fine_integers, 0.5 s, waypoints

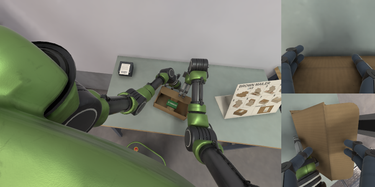R 571 14 236, -37 -3 -93, -92 -8 38, 72, tips 0 -45 145, 12 44 146, -12 44 146. L 660 87 70, 26 0 -97, -1 -100 0, 112, tips 0 65 146, 12 -63 147, -12 -64 146. Base. Camera 90 35 969, 39 25 -89, 53 -85 0
57072,1432,23628,20846,-19187,-3706,7240,0,-4535,14534,1151,4420,14628,-1152,4409,14649,65960,8672,6985,31124,-115,4087,11180,0,6511,14561,1151,-6348,14652,-1151,-6410,14629,0,0,0

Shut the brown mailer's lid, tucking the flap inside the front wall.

53317,1100,18169,21963,-20223,-1939,7226,0,-4505,14522,1151,4355,14626,-1151,4401,14656,65915,8648,7034,31135,-118,4091,11169,0,6553,14593,1152,-6384,14644,-1151,-6397,14617,-5,5,1
